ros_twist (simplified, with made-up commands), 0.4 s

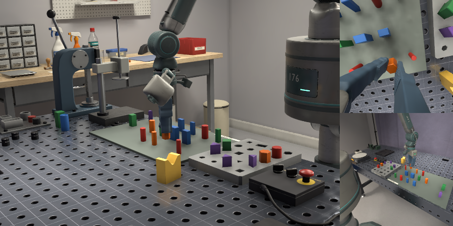R 634 -40 77, 1 0 -100, 30 95 0, 21. Base. Camera 1148 1090 425, -41 -88 -24, -90 43 -4

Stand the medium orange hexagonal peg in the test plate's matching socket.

twist: {linear: {x: -0.129, y: 0.121, z: 0.080}, angular: {x: 0.00, y: 0.00, z: 0.42}}
gripper: {position: 0.000}
cmd_vel: {linear: {x: 0.000, y: 0.000}, angular: {z: 0.000}}
